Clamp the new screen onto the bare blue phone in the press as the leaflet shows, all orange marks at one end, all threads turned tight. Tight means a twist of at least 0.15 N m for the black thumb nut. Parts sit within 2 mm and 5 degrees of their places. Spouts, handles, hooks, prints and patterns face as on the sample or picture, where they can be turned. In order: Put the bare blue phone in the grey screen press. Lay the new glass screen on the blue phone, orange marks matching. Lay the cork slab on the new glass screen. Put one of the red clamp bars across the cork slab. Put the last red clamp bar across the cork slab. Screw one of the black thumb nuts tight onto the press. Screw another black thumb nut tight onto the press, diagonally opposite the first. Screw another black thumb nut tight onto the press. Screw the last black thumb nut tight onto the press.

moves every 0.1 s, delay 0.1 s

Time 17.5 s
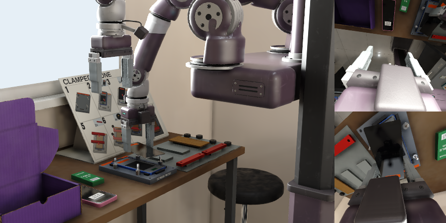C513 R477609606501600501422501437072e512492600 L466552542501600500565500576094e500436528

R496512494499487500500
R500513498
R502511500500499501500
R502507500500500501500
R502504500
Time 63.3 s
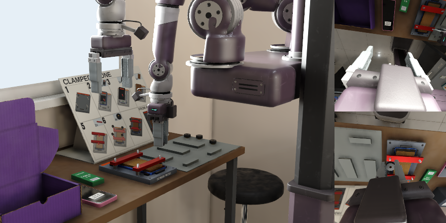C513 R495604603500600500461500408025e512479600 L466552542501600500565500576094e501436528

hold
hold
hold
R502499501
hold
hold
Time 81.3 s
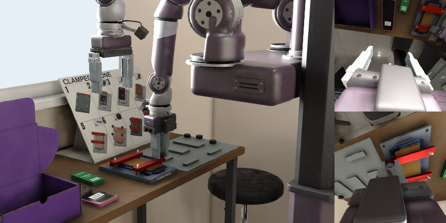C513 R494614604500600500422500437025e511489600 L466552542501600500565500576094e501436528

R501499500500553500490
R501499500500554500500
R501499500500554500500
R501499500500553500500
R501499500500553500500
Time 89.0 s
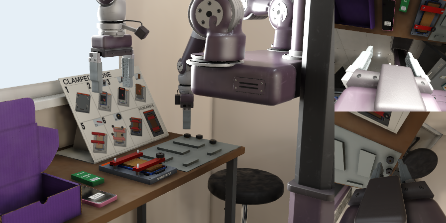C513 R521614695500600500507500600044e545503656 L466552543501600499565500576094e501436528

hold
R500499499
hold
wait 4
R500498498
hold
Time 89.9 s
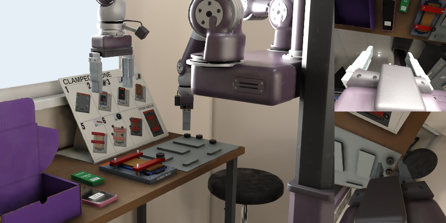C513 R521614695500600500507500600044e545504656 L466552542501600499565500576094e501436528

hold
hold
R502502499
R502506499
R502512498
R502516498
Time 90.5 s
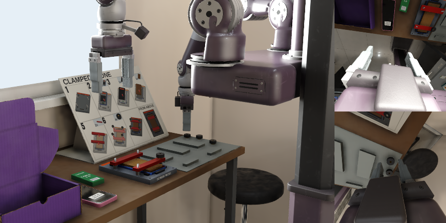C513 R522616694500600500507500600044e545507656 L466552542501600499565500576094e501436528

R502514499
R501508500
R501505499
R501503499
hold
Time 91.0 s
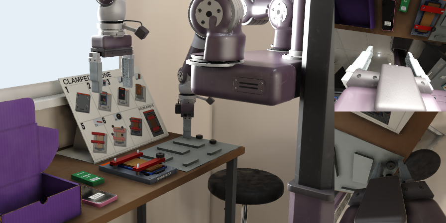C513 R522622694500600500507500600044e545512656 L466552542501600499565500576094e501436528

R500499499
R500499499500500500473
hold
hold
hold
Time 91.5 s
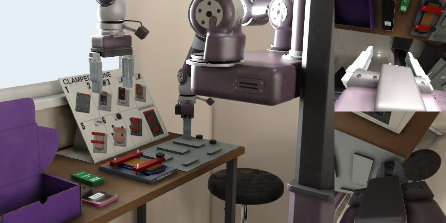C513 R522623694500600500507500600025e545512656 L466552542501600499565500576094e501436528

hold
hold
R501499499501500500490
hold
R500499499
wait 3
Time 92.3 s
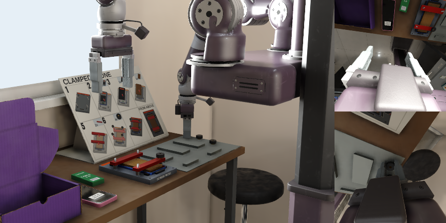C513 R522623694500600501507499600025e545512656 L466552542501600499565500576094e501436528

hold
R501494499
R501487499499500501500
R501477499
R499469497500498500500
R494464488500490499500
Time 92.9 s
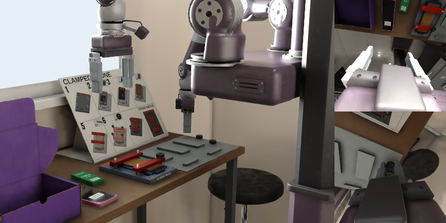C513 R522614694499600500506500600025e545502656 L466552543501600499565500576094e501436528

R487463476500480499500
R477470459500466500500
R469479446499455500500
R466488438499450499500
R464495436499447500500
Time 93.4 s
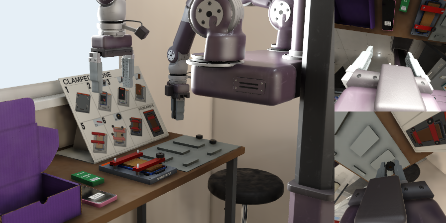C513 R508600671500600501442500581025e533485643 L466552542501600499565500576094e501436528

R463499435499445500500
R463500434499445500500
R464500435499446501500
R464500436499446501500
R464499436499447501500
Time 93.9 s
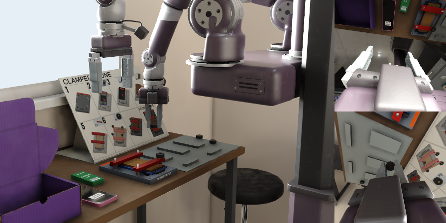C513 R488600640501600501400501502025e521483625 L466552542501600499565500576094e501436528

R464499437499447501500
R466500439499449500500
R468501443499452500500
R473503451499459501500
R478505460499467501500
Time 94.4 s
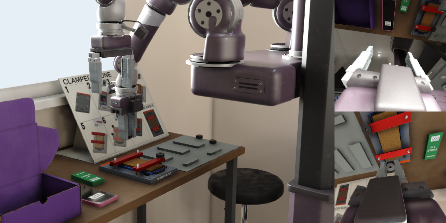C513 R468601608501600501440501420025e511488602 L466552542501600499565500576094e501436528

R485507471499476501500
R490507481499484501500
R495505490499491501500
R499502496
R501501499500499500500
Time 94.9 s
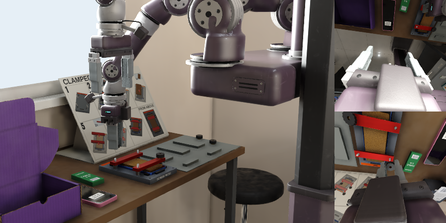C513 R461604596500600500470500405025e509496593 L466552542501600500565500576094e501436528

hold
hold
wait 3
R502499501
hold
hold
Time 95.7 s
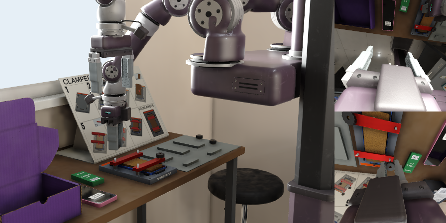C513 R461604596501600500471500404025e509497593 L466552542501600500565500576094e501436528

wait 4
R501501501
R500504501500500501500
R500509501
R501512501
R501511501
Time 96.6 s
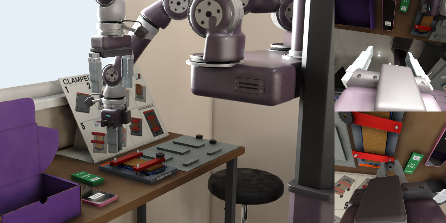C513 R461608597500600500471500404025e508500593 L466552542501600500565500576094e501436528

R501509501
R501507500
R502505500
R502504500
R501503500
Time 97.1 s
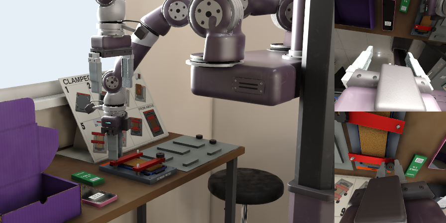C513 R461612597500600500471500404025e508504593 L466552542501600500565500576094e501436528

hold
hold
hold
R502499500500510500500
R502500499500522500500
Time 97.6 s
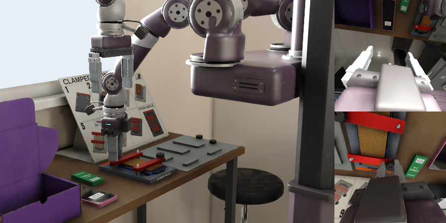C513 R461613597500600500468500405025e508505593 L466552542501600500565500576094e501436528

R501500499500537500500
R501500499500551500500
R501500500500556500500
R501500500500557500500
R501500500500558500500
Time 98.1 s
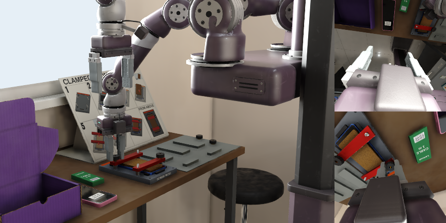C513 R461613597500600501404500472025e508505593 L466552542501600500565500576094e501436528

R501500500500558500500
R501500500500558500500
R501500500500558500500
R501500501500557500500e498500501
R501500501500557500500
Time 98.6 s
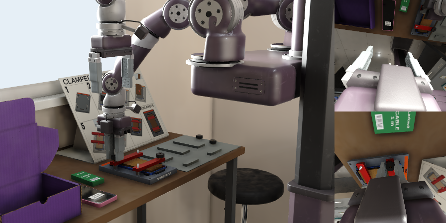C513 R460613597500600500432500573025e508505593 L466552542501600500565500576094e501436528

R501500501500558500500
R502500501500557500500
R502500501500558500500
R502500501500558500500
R502500501500558500500
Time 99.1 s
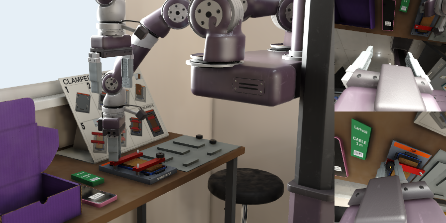C513 R460613597500600500535500594025e508505593 L466552542501600500565500576094e501436528

R502500501500557500500
R502500500500557500500
R503500500500557500500
R503500500500558500500
R503500500500558500500
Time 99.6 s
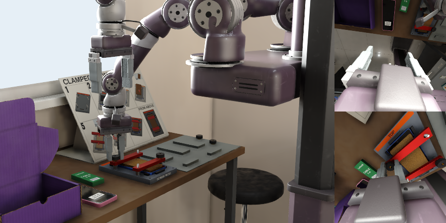C513 R461613597500600500599500510025e508505593 L466552542501600500565500576094e501436528

R503500500500557500500
R502500500500558500500
R502500499500558500500
R502500499500557500500
R502500499500551500500
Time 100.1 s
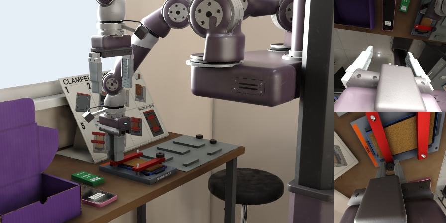C513 R461613597500600500555501416025e508505593 L466552542501600500565500576094e501436528

R502500499500541500510
R501500499500511500500
R501500500500478500500
R500499500500457500500
R501499500500447500500
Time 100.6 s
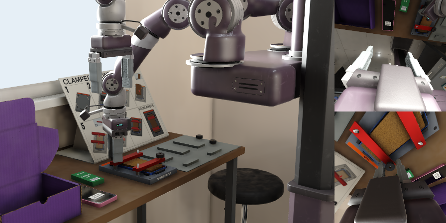C513 R461614597500600501547501411035e508505593 L466552542501600500565500576094e501436528

R501499500500443500500
R501499500499442500500
R501499500499443500500
R501499501500443501500
R501498500500442501500
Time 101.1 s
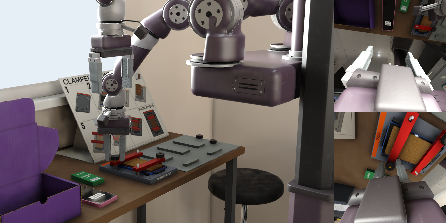C513 R461614597500600500599500511035e508506593 L466552542501600500565500576094e501436528

R502499500500442500500
R502499500500443500500e497499500
R502499500500443500500
R502499500500442500500
R501499501500442500500
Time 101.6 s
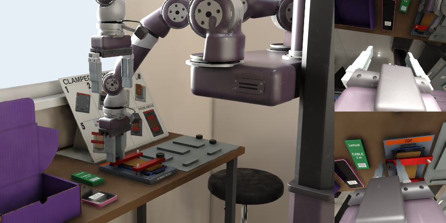C513 R461614597500600500534500594035e508505593 L466552542501600500565500576094e501436528

R501499501500443500500
R501499500500443500500
R501499500500442500500
R502499500500442500500
R502499501500442500500
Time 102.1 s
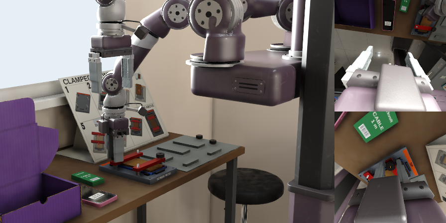C513 R461613597500600500431500572035e508505593 L466552542501600500565500576094e501436528

R501499501500444500500
R501499500500453500500
R501499500500466501482
R501499500500494501500
R501499500500523500500
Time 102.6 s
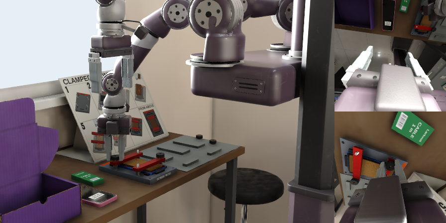C513 R461613597500600500400500509025e508505593 L466552542501600500565500576094e501436528

R502499500500543500500
R502499500500554500500
R502499500500557500500
R502499500500558500490
R502499500500558500500
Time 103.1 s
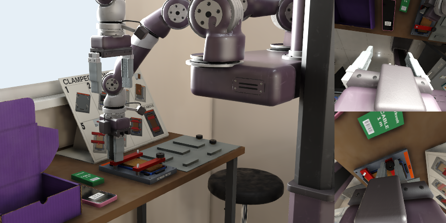C513 R461614597500600500455499589025e508505593 L466552542501600500565500576094e501436528

R502499500500558500500
R502499500500557500500
R502499500500558500500
R502499500500558500500
R502499500500558500500
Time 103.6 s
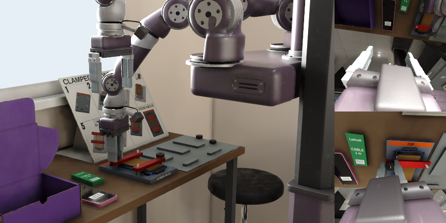C513 R461614597500600500551500586025e508505593 L466552542501600500565500576094e501436528

R501499500500558500500
R501499500500558500500
R501499500500557500500
R501499500500557500500
R501499500500558500500
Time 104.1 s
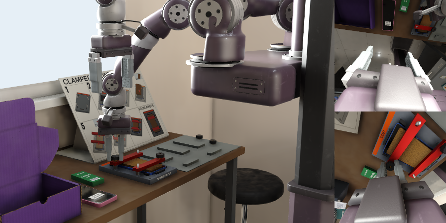C513 R461614597500600500600500493025e508506593 L466552542501600500565500576094e501436528

R501499500500558500500
R502499500500558500500
R502499500500556500500
R502499500500548500500
R502499500500537500500
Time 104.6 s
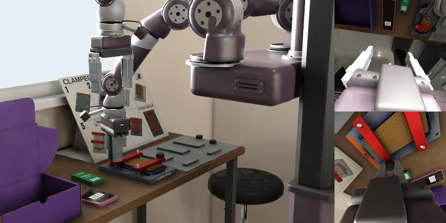C513 R460614597500600500541501409025e508506593 L466552542501600500565500576094e501436528

R502499500500521500500
hold
hold
hold
R502499500500485500511
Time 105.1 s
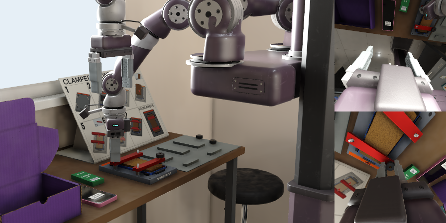C513 R460614597500600500516501401025e508506593 L466552542501600500565500576094e501436528

R502499500500469500500
R502499500500456500500
R501499500500447500500
R501499500500443500500
R501499500500442500500
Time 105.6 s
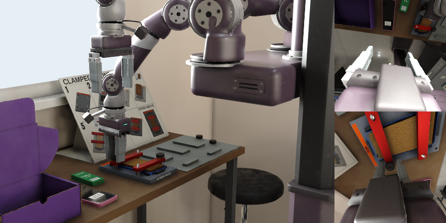C513 R461614597500600501579500438036e508506593 L466552542501600500565500576094e501436528

R501498500499442500500
R501498500499442500500
R501499500500443501500
R501499500500443501500
R502499500500442500500
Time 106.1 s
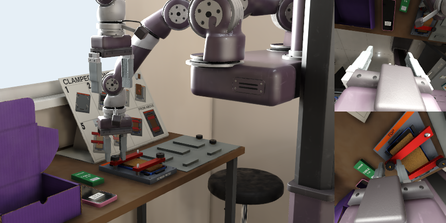C513 R461614597499600500585500553036e509506593 L466552542501600500565500576094e501436528

R502499501500443500500
R501499501500442500500
R501499500500442500500
R502499500500443500500
R501499500500442500500
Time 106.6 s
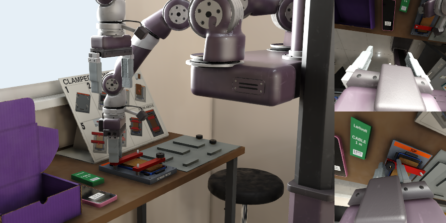C513 R461614597500600500491500600036e509506593 L466552542501600500565500576094e501436528

R501499500500442500500
R501499500500442501500
R501499501500443501500
R501499501500444500500
R501499500500452500500
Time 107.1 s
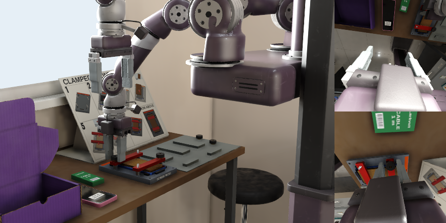C513 R461614597500600500411500546036e509506593 L466552542501600500565500576094e501436528

R501499500500466500481
R501499500500495500500
R502499500500523500500
R502499500500543500500
R502499500500553500500
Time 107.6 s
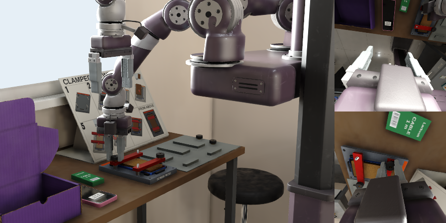C513 R461614597500600500410500543025e509506593 L466552542501600500565500576094e501436528

R502499500500557500500
R502499500500558500490
R502499500500558500500
R502499500501558500500
R502499500501558500500
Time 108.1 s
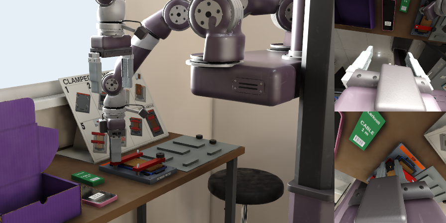C513 R461614597500600500498500600025e509506593 L466552542501600500565500576094e501436528

R502499500500557500500
R502499500500557500500
R502499500500557500500
R501499500500558500500
R501499500500558500500
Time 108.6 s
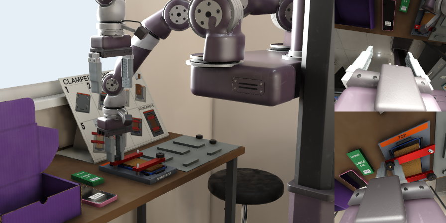C513 R461614597500600500589500546025e509506593 L466552542501600500565500576094e501436528

R501499500500557500500
R501499500500557500500
R501499500500558500500
R502499500500558500500
R502499500500558500500
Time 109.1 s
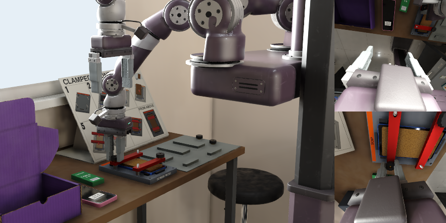C513 R461614597500600500587501451024e509507593 L466552542501600500565500576094e501436528

R502499500500556500500
R502499500500548500500
R502499500500534500511
R502499500500506500500
R501499500500478500500
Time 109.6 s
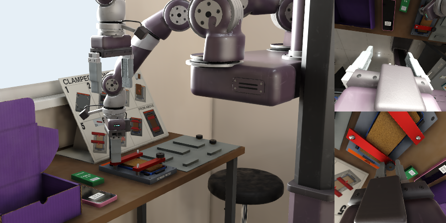C513 R461614597500600501523501403035e509507593 L466552542501600500565500576094e501436528

R501499500500459500500e497499501
R501499500500448500500
R501499500500445500500
R502499500500445500500
R502499500499444500500
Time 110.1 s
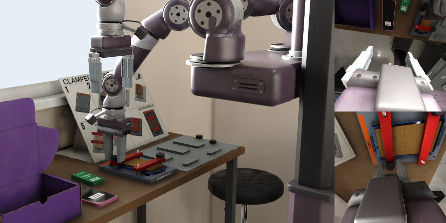C513 R461614597500600501593500464036e508506593 L466552542501600500565500576094e501436528

R501499500499444500500
R501499500500444500500
R502499500500444500500
R501498500500444500500
R501498501500444501500
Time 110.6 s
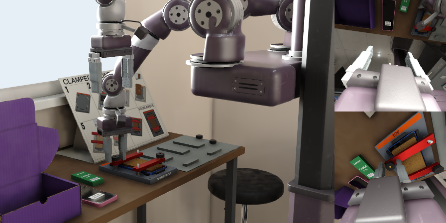C513 R461614597500600500576500565036e509506593 L466552542501600500565500576094e501436528

R501499500500445501500
R502499500500444500500
R502499500500444500500
R501499501500445500500
R501499501500445500500
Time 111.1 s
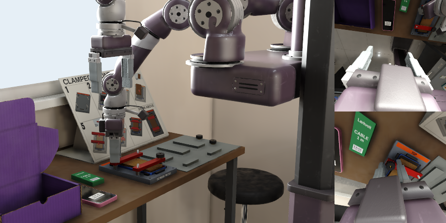C513 R461614597500600500479500598036e509506593 L466552542501600500565500576094e501436528

R501499501500444500500
R501499500500444500500
R502499500500444500500
R501499500500444501500
R501499500500444501500
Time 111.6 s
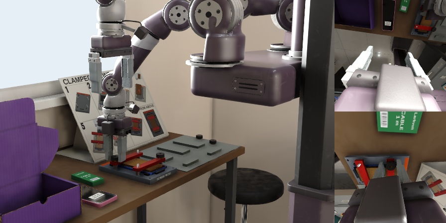C513 R461614597500600500404500528036e509506593 L466552542501600500565500576094e501436528

R501499500500444500500
R501499500500444500500
R501499500500445500500
R501499500500446501500
R501499500500454501500
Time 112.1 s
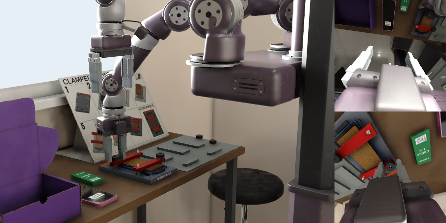C513 R461614597500600500429500430036e509507593 L466552542501600500565500576094e501436528

R501499500500464500500
R501499500500480500500
hold
hold
R502499500500512500482
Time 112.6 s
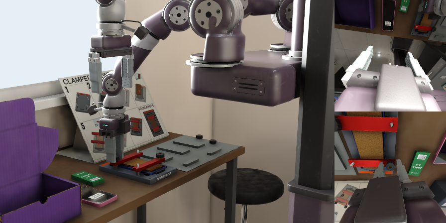C513 R461614597500600501456500410035e509507593 L466552542501600500565500576094e501436528

R502499500500525500500
R501500500500538500500
R501500501500548500500
R502500501500552500500
R502500501500553500500
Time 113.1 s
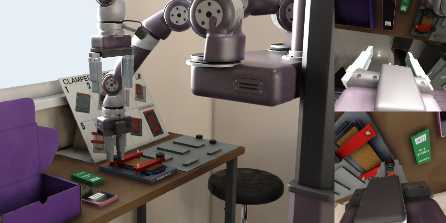C513 R461614597500600500411500455025e509507593 L466552542501600500565500576094e501436528

R502500501500554500490
R502500501500553500500
R502500501500553500500
R502500501500553500500
R502500500500553500500
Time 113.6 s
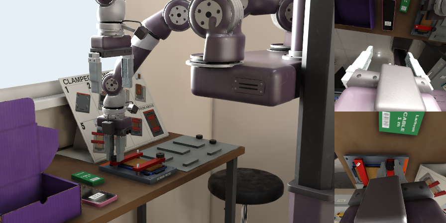C513 R461614597500600500415500553024e509507593 L466552542501600500565500576094e501436528

R502500500500553500500
R502500500500553500500
R502500500500554499500
R502500500500553499500
R502500500500553500500
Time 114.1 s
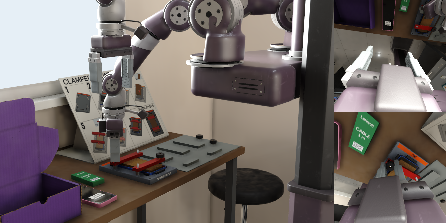C513 R461614597500600500511500599024e509507593 L466552542501600500565500576094e501436528

R502500500500554500500
R502500500500553500500
R502500500500553500500e497498500
R502500499500553500500
R502500499500553499500
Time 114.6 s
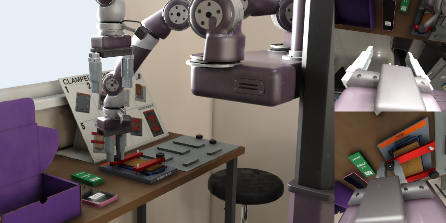C513 R461614597499600500586500551024e509506593 L466552542501600500565500576094e501436528

R502500499500553499500
R502499499500551500500
R502499500500548500500
R501499500500542500500
R501499500500535500500
